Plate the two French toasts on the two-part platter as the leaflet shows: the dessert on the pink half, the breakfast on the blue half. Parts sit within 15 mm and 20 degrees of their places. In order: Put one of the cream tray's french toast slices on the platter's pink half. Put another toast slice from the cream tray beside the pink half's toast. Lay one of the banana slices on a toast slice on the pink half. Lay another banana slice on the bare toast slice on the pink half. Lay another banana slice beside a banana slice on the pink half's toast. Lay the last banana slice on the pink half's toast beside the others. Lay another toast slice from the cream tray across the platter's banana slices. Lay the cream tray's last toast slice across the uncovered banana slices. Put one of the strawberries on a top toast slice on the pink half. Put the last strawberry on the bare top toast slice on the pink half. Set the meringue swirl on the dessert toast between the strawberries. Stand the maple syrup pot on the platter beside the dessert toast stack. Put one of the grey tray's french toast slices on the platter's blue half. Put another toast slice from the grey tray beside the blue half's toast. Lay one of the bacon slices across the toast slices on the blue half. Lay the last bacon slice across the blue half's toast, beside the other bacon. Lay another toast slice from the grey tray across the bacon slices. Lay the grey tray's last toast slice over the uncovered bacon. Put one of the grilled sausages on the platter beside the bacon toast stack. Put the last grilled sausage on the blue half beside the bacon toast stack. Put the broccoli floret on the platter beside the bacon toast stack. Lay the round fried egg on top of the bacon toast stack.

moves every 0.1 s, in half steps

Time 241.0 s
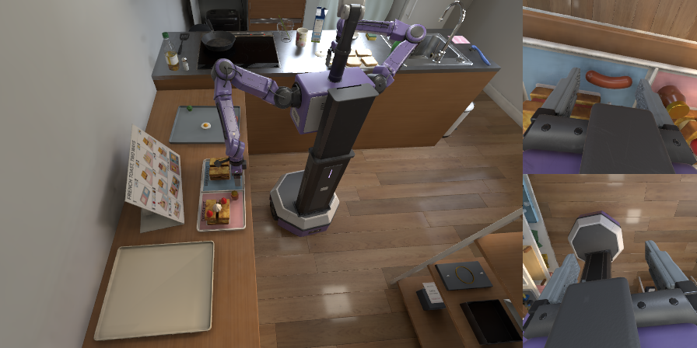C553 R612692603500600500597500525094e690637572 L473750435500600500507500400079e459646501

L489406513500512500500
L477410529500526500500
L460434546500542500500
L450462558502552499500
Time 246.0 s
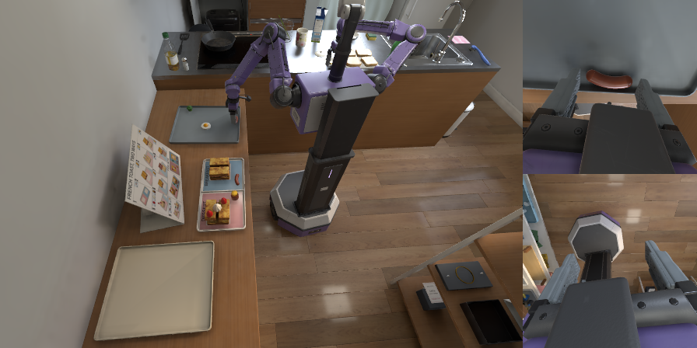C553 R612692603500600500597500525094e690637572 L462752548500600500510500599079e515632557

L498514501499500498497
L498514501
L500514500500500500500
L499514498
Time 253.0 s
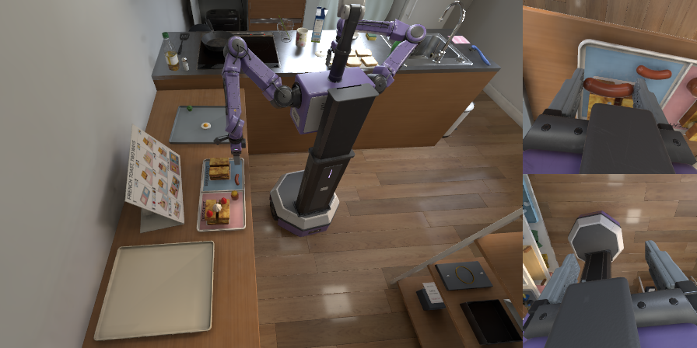C553 R612692603500600500597500525094e690637572 L472738457500600500507500400070e472635525

hold
L500528500
L500558500
L500576500e465528460
L500578500
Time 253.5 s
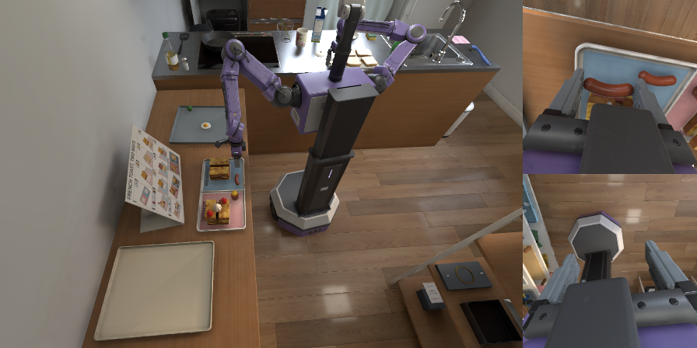C553 R612692603500600500597500525094e690637572 L472745457500600500507500400070e468637521

L500566500
L501552502
L501534502
L500522500
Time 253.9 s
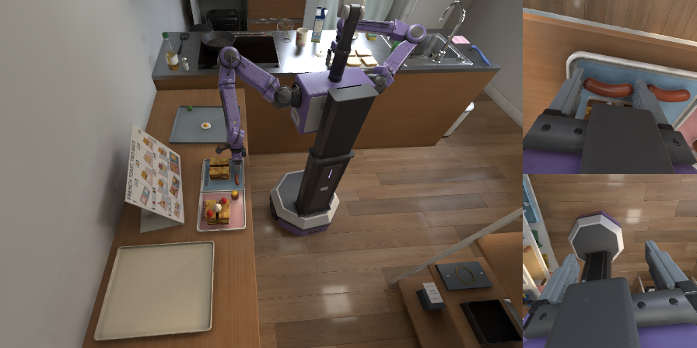C553 R612692603500600500597500525094e690637572 L472755457500600500507500400070e464641516

L500512500
hold
hold
hold
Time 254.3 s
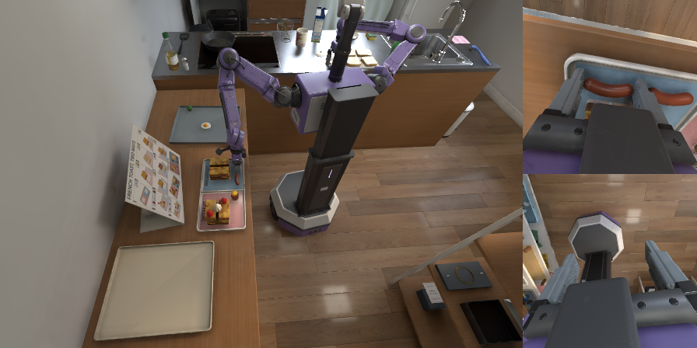C553 R612692603500600500597500525094e690637572 L472756457500600500507500400070e464641515

L500500500500500500505
hold
hold
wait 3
L500484500
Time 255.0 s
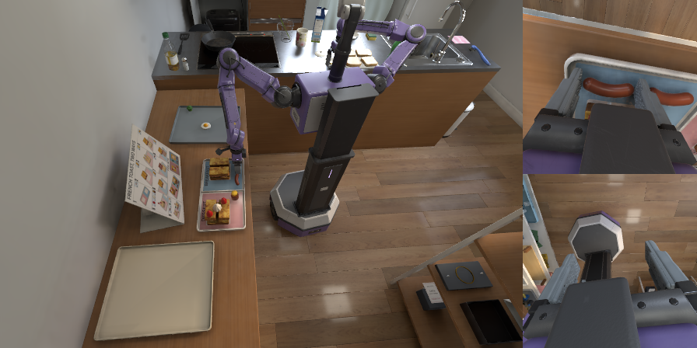C553 R612692603500600500597500525094e690637572 L472756457500600500507500400075e464641515

L500464500
L500436500
L498416501
L486408512499510498500e545470566
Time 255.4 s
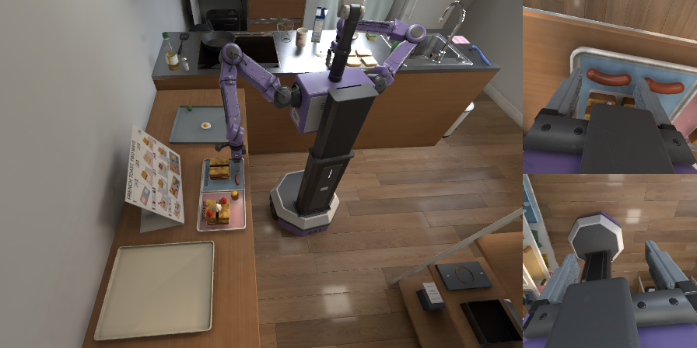C553 R612692603500600500597500525094e690637572 L472748457500600500507500400075e468637520

L473410525501522497473e550474575
L456434539501536497500
L444460551501546497500
L436484557500552496500
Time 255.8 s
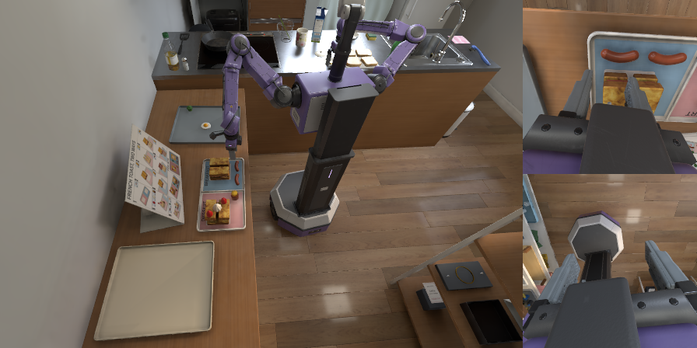C553 R612692603500600500597500525094e690637572 L466736462501600500490500400048e475634531

L433496559500556496500
L434502561499556498500
L437504564499556498500e522504534
L438504565499554498500e522506534
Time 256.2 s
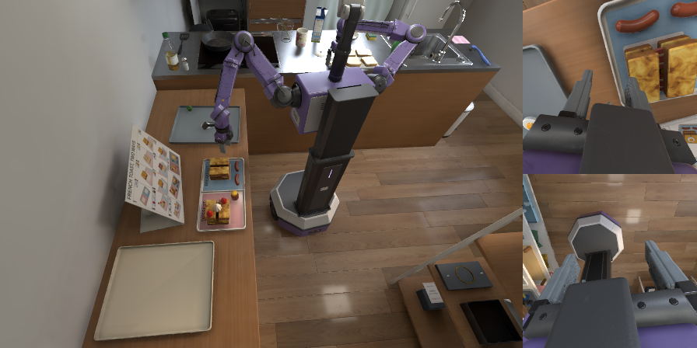C553 R612692603500600500597500525094e690637572 L455736472502600498460499408048e480633537

L441504566499554498500e520508530
L442504568501554497500e520506528
L445506569499554498500e518506524
L445506569499556498500e517506525
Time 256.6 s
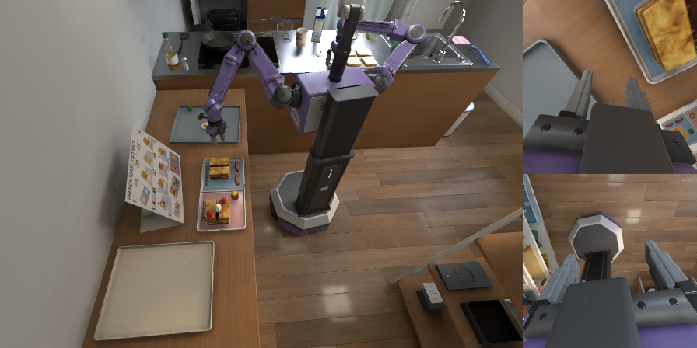C553 R612692603500600500597500525094e690637572 L446736483503600497434500425048e483635542

L447506569499556498500e516508523
L448504571499556498500e516508523
L449504573499554498500e515510522
L449504573500554500500e512510521
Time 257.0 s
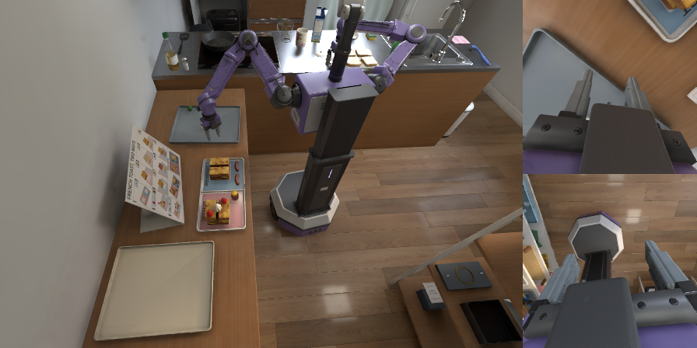C553 R612692603500600500597500525094e690637572 L437737494503600495414500449048e486636546

L449506573498554501500
L452506573497554499500
L450506574497554499500
L451504576497556499500
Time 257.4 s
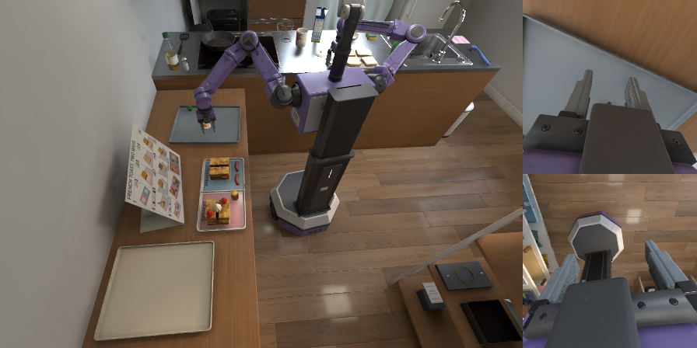C553 R612692603500600500597500525094e690637572 L429738506502600492403500477048e487638549

L453504575498556501500
L454504577498554501500e503516514
L454506577498554501500e502518515
L454506577498554501500e499520514
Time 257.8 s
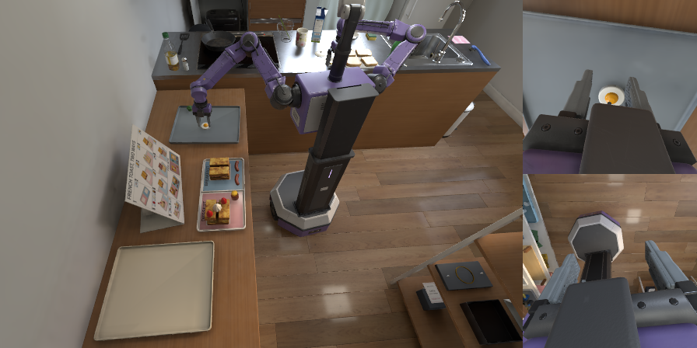C553 R612692603500600500597500525094e690637572 L421739518499600491400500509048e488641552

L454506577498554501500e497520511
L454506577498554501500e496520509
L454504577498554501500e493522508
L454504577498556501500
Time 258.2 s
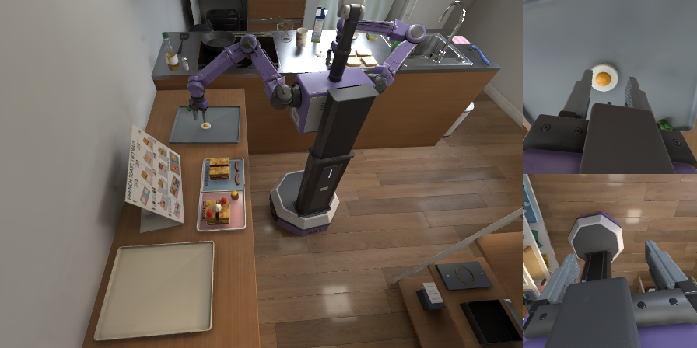C553 R612692603500600500597500525094e690637572 L414740531496599490408500538048e487644553

L454504577498556501500
L454506577499556503500
L454506577499554503500
L455506579499554503500
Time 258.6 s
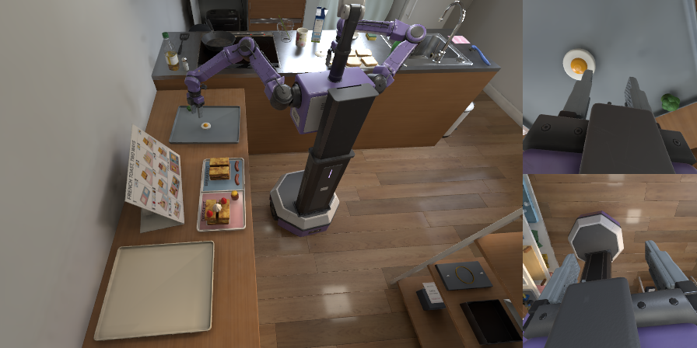C553 R612692603500600500597500525094e690637572 L407741544492599491424500565048e485648554

L454504577499554503500
L452504578499554503500e479534500
L451504576499554503500
L451506576499556503500
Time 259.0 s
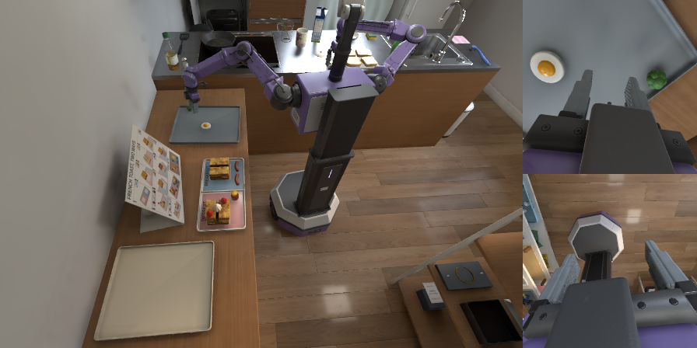C553 R612692603500600500597500525094e690637572 L399742556489599493447500585048e481653554

L451506576500554504500
L455504570500550504500
L460504562502544503500
L466514549501536502500
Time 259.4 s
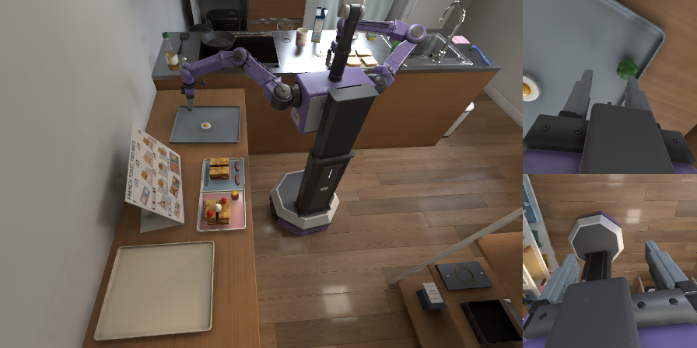C553 R612692603500600500597500525094e690637572 L391743568486599496474500597048e476660552

L474522535501528502500
L482520522
L493512511501508502500
hold
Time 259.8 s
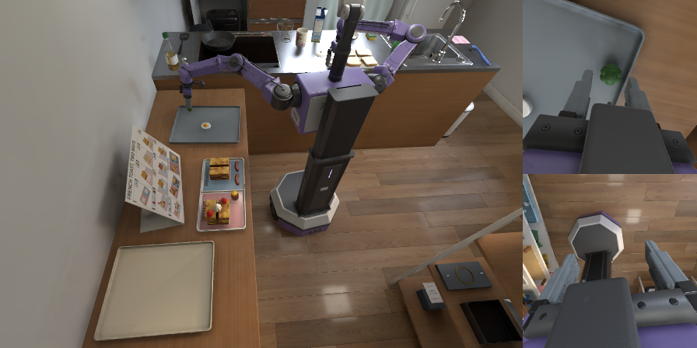C553 R612692603500600500597500525094e690637572 L388746573485599498486500599048e473665550

hold
hold
hold
L498502501500498500500
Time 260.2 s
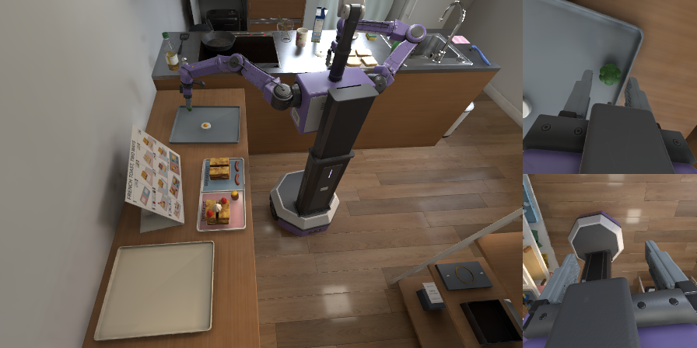C553 R612692603500600500597500525094e690637572 L388746573485599498486500599048e473665550

L500506500500496500500
L501510502500492500500
L501512502
L501514502499494498500
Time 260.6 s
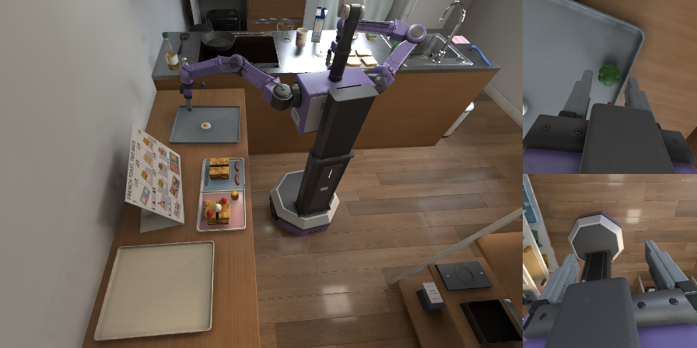C553 R612692603500600500597500525094e690637572 L388747573485599497483500599048e473666550

L500514500
L500514500502498499497
L500514500502500499496
L502514499
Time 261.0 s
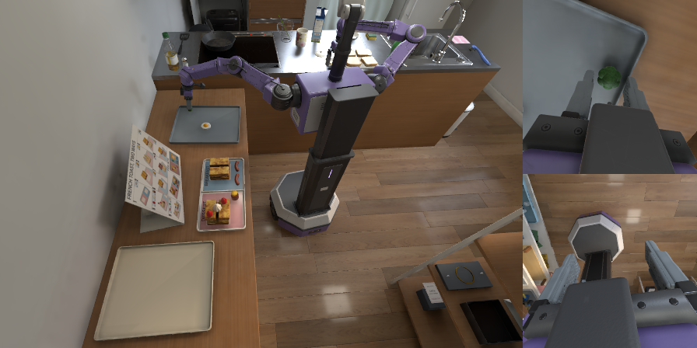C553 R612692603500600500597500525094e690637572 L388750573486599498482500598044e472668549

L502514499500500500497
L500514500
L500514500
L500512500
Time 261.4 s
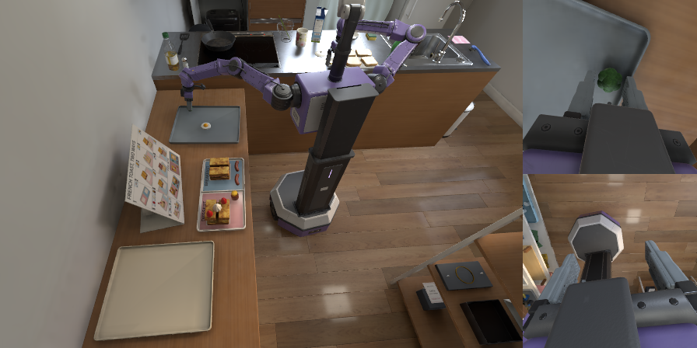C553 R612692603500600500597500525094e690637572 L388752573486599497482500598041e471670549

hold
hold
hold
L500500500500500500497
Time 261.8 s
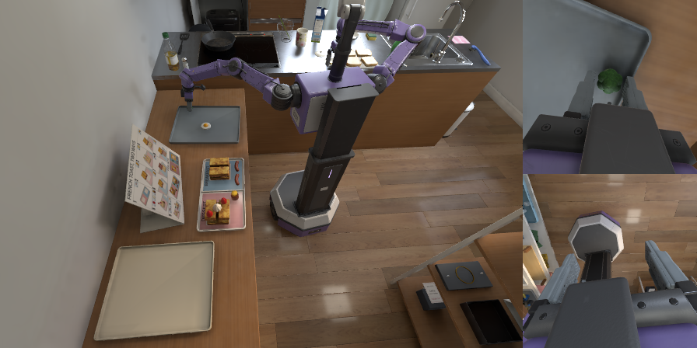C553 R612692603500600500597500525094e690637572 L388753573485599498482500598040e471670549

L500500500500500500496
L500500500500500500497
hold
L500500500500500500497
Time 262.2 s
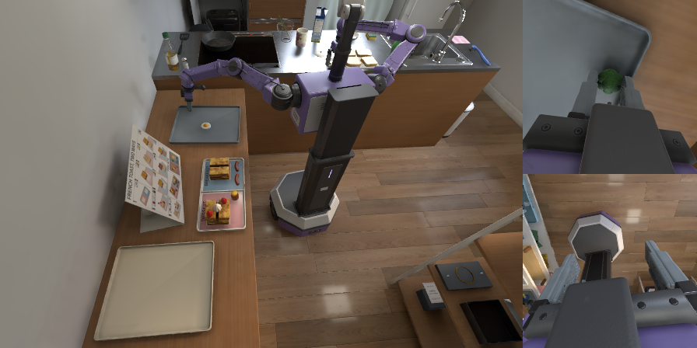C553 R612692603500600500597500525094e690637572 L388753573486599498482500598034e471670549

hold
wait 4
L500482500
L502464499
L504440491500498500500e517460509
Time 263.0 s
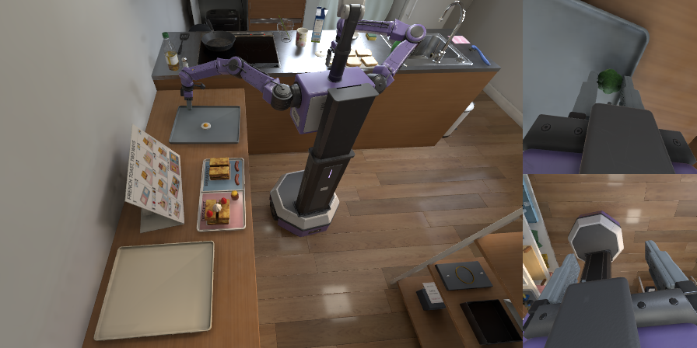C553 R612692603500600500597500525094e690637572 L388750573486599498482500598033e472669549

L509428476500494500500e522444510
L523432443500484500500
L537446407500474500500
L549466380500466500500
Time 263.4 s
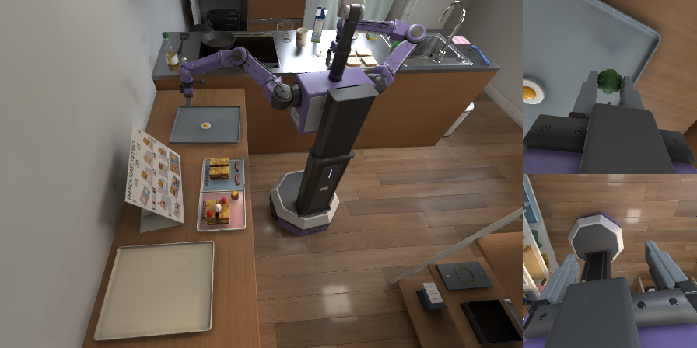C553 R612692603500600500597500525094e690637572 L392740563485599497473499596033e476658551

L552480366497462499500
L555488363497460499500e533440497
L556492360497460499500e527450494
L557494362499460498500e522456490
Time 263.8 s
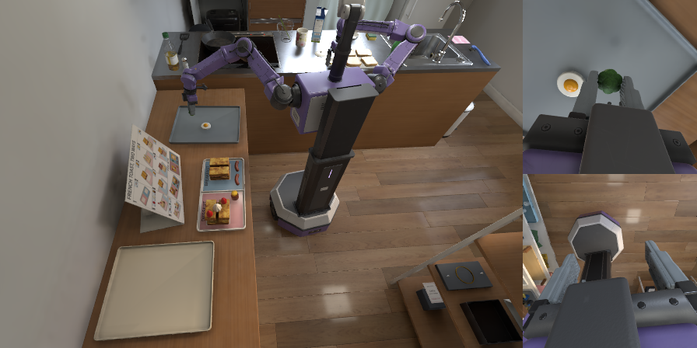C553 R612692603500600500597500525094e690637572 L400737542486599493452499588033e482646551

L556494360499460498500e514460485
L557494362499462498500e510464481
L556494360499462498500e503468477
L557494362499460498500e499472475
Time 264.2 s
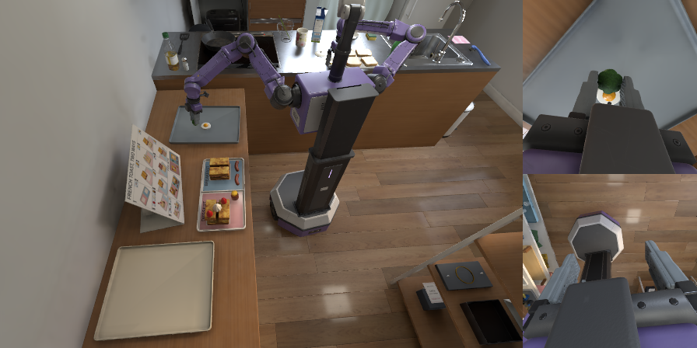C553 R612692603500600500597500525094e690637572 L409736519489599491435499576033e484640548

L557494362497460499500e493474472
L555494363498460501500e489478469
L555492363498462501500e483482466
L555492363500462500500e479486464
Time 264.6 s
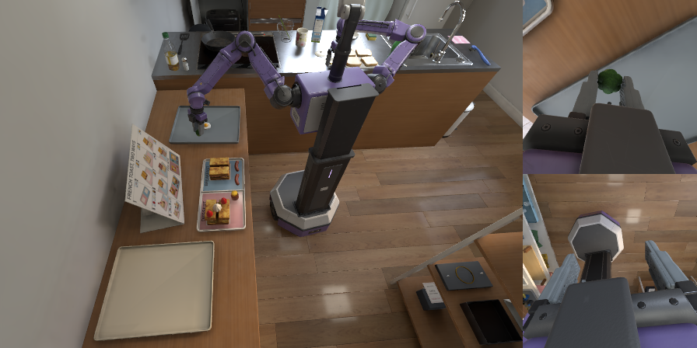C553 R612692603500600500597500525094e690637572 L418735497490599488420499560033e483636543

L558494363499460498500
L558494363499460498500
L556494364499460498500
L556496364499462498500
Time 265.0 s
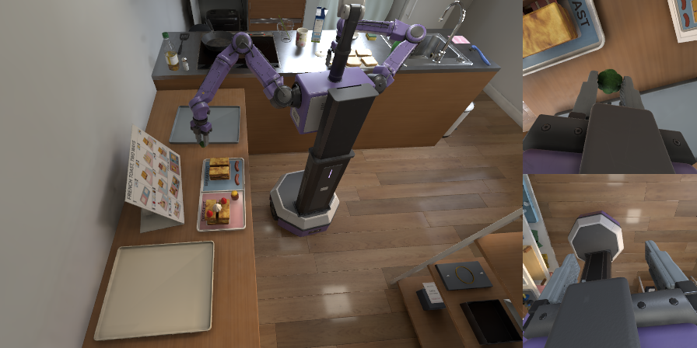C553 R612692603500600500597500525094e690637572 L427734474494599487408500540033e478634535

L556498364499462498500e460506442
L556500364498462501500e458512439
L555500363498462501500e456516435
L556500364498462501500
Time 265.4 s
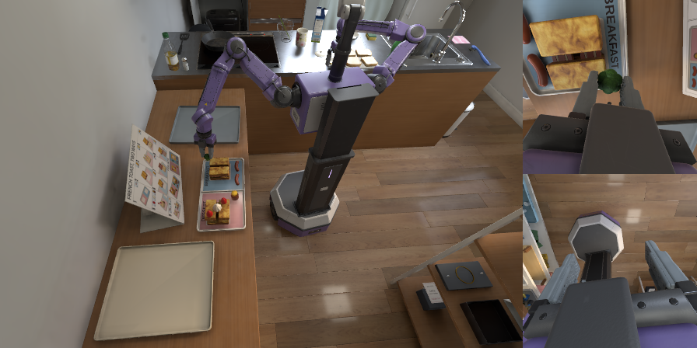C553 R612692603500600500597500525094e690637572 L436734452497599486402500520033e471635525

L556500364497462499500
L552500373499464498500
L547500388499468498500
L537502412498474501500
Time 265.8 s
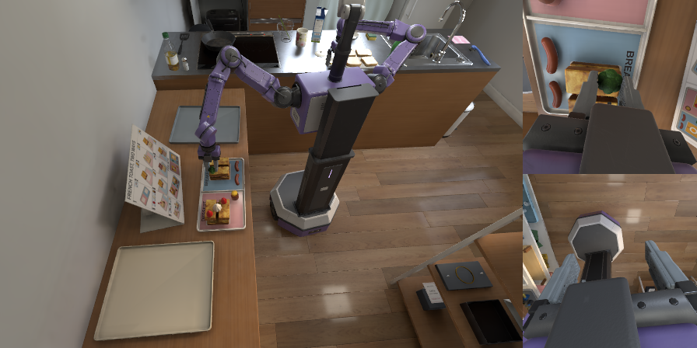C553 R612692603500600500597500525094e690637572 L444734432500599486400500500033e465638512

L527502434498480501500
L517502461
hold
hold
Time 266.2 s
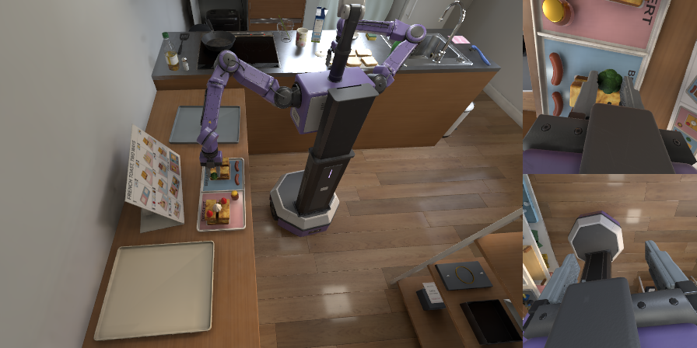C553 R612692603500600500597500525094e690637572 L447734426501599485400500493033e463640506

hold
hold
L502530499
L502558499
L502578499
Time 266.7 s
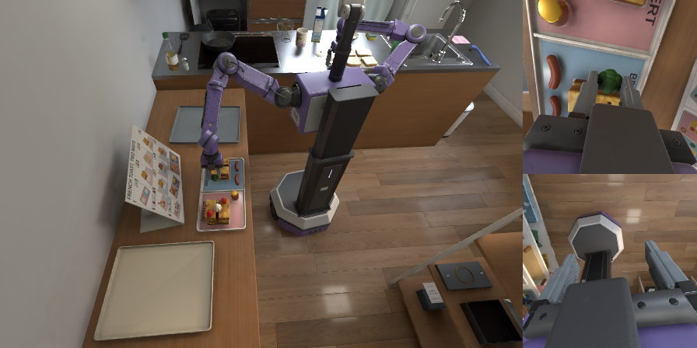C553 R612692603500600500597500525094e690637572 L447740425501599485400500493033e462642505

L500578500e481536479
L500568500e484532484
L501552502
L501536502
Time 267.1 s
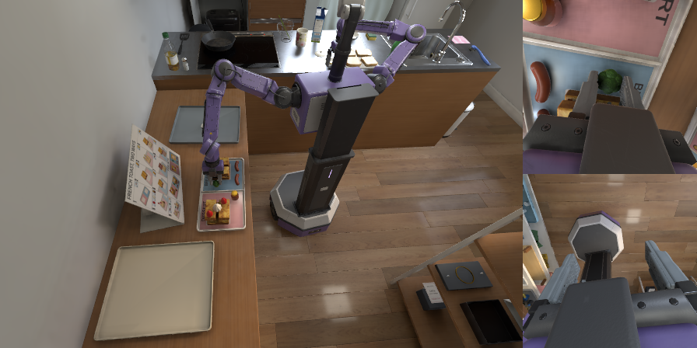C553 R612692603500600500597500525094e690637572 L447750425501599485400500493033e459647501

L501524502
hold
hold
L500502500
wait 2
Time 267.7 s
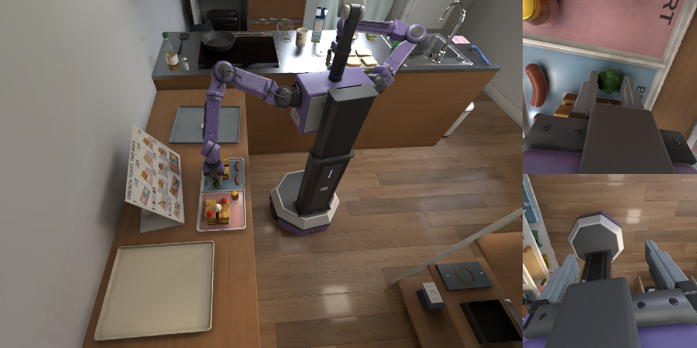C553 R612692603500600500597500525094e690637572 L447753426501599485400500493033e459648500

hold
L500500500500500500509
hold
hold
L500500500
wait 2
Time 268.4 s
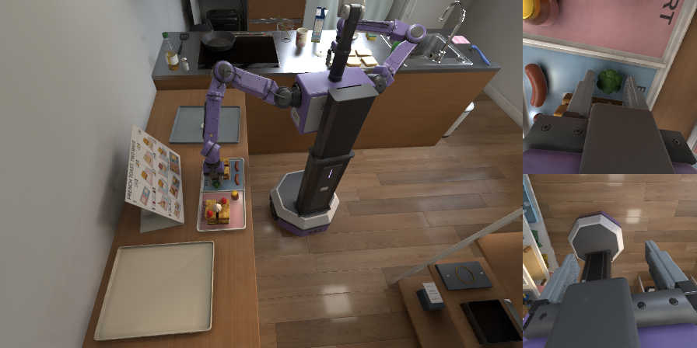C553 R612692603500600500597500525094e690637572 L447753426501599485400500493042e459648500

L500484500
L500464500
L500438500
L500422504
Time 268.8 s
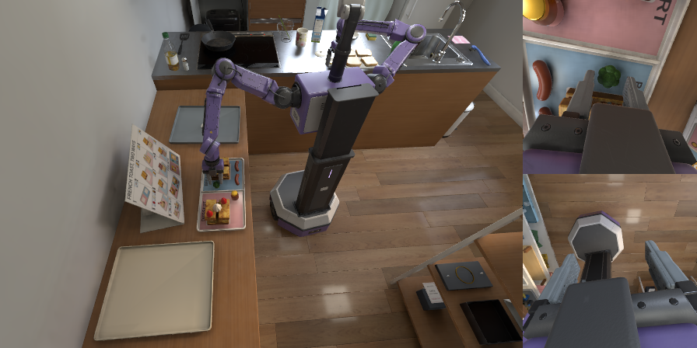C553 R612692603500600500597500525094e690637572 L447746426501599485400500493042e460646502

L492418534502510499500
L481428568502520499529
L472454604503530498500
L468480625504536500500
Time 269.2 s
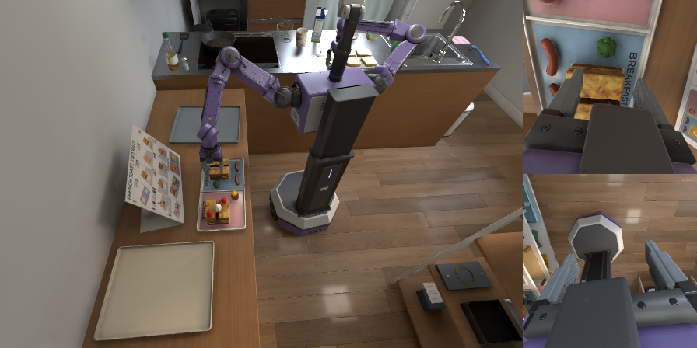C553 R612692603500600500597500525094e690637572 L444736437499599486400500504071e465638511

L465498635506540499500e542468577
L464508638506540499500e542476573
L463512641508540498500e541482568
L463512641508540498500
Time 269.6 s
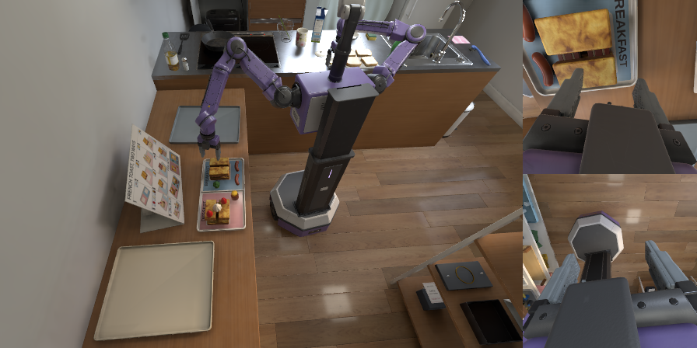C553 R612692603500600500597500525094e690637572 L438737459497599489404500526071e472634523

L463512641507540496500
L463512641505540497500
L465514640505540497500
L465514640506540499500e532498548
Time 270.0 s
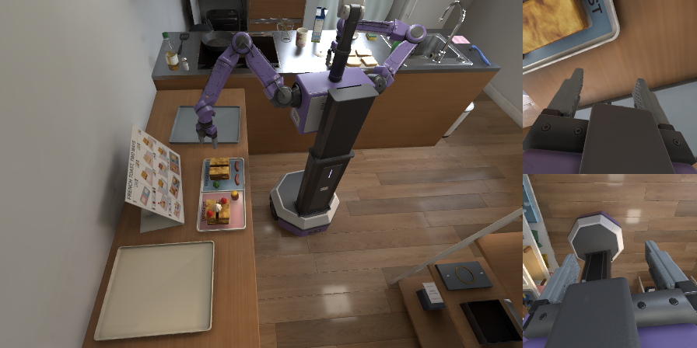C553 R612692603500600500597500525094e690637572 L432739482497600492412501547071e478632533

L465514640507540496500e529504546
L465514640507540496500e525508543
L465514640507540496500
L465512640505540497500
